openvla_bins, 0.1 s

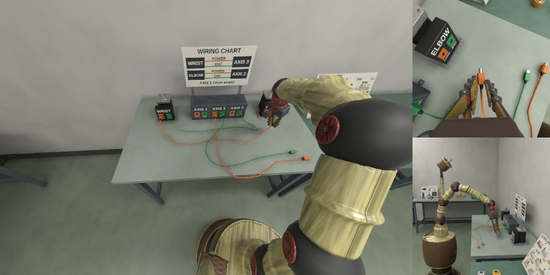R 396 -84 807, 28 43 86, 54 67 -51, 19. Camera 702, 0 -60 -80

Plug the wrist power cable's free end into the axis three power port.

115 125 127 128 119 117 0
